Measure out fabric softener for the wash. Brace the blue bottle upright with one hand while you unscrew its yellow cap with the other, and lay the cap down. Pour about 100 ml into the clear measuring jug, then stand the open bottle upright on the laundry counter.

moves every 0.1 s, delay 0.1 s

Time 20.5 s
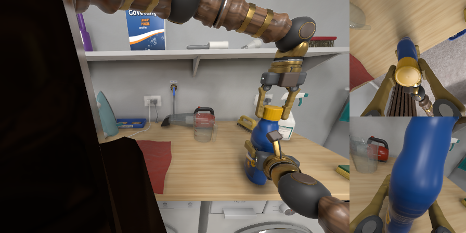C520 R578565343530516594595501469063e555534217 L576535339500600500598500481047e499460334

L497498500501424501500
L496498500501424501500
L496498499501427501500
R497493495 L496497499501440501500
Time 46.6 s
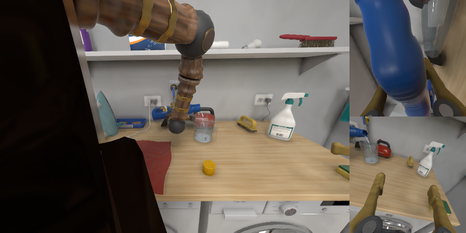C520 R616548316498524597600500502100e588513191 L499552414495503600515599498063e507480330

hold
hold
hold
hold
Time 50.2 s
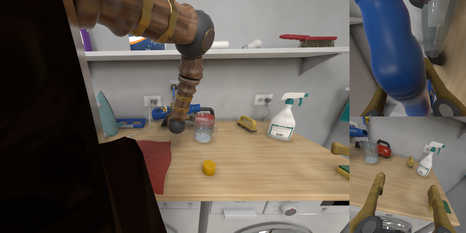C520 R616548316498524597600500502100e588513191 L499552414495503600515599498063e507480330

hold
hold
hold
hold
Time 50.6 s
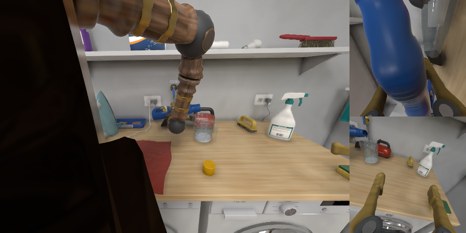C520 R616548316498524597600500502100e588513191 L499552414495503600515599498063e507480330

hold
hold
hold
hold
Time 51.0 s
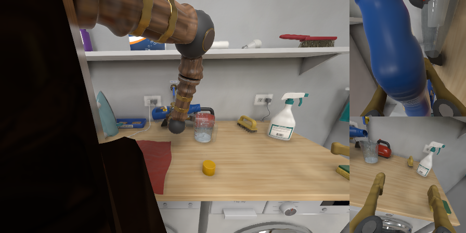C520 R616548316498524597600500502100e588513191 L499552414495503600515599498063e507480330

hold
hold
hold
hold
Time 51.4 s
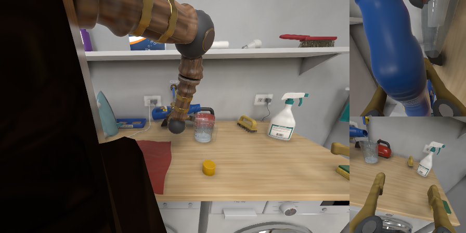C520 R616548316498524597600500502100e588513191 L499552414495503600515599498063e507480330

hold
hold
hold
hold
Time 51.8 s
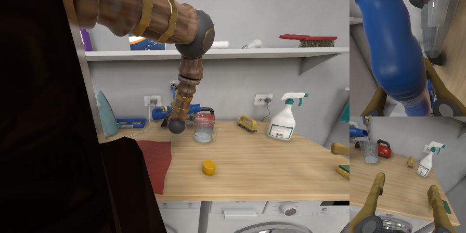C520 R616548316498524597600500502100e588513191 L499552414495503600515599498063e507480330

hold
hold
hold
hold
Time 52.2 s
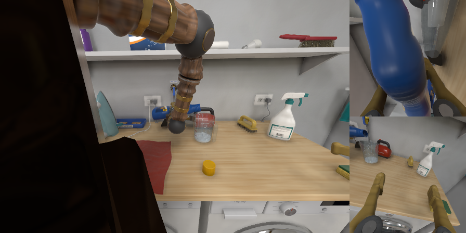C520 R616548316498524597600500502100e588513191 L499552414495503600515599498063e507480330

hold
hold
hold
hold
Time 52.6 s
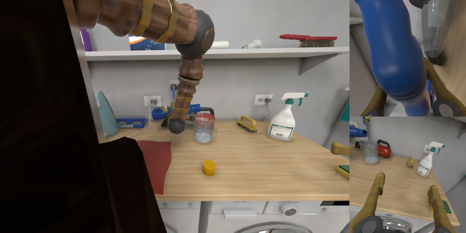C520 R616548316498524597600500502100e588513191 L499552414495503600515599498063e507480330

hold
hold
hold
hold
